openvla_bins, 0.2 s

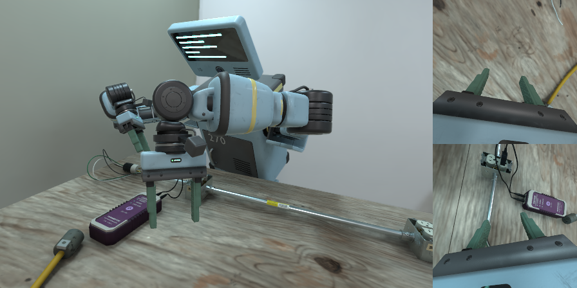R -248 16 779, 42 90 -8, -2 -7 -100, 66. L -76 134 421, 2 100 3, -93 3 -36, 66. Base. Camera 379, 7 -96 -27

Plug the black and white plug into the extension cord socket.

128 128 128 128 128 128 151 128 128 128 128 128 128 153 129 127 124
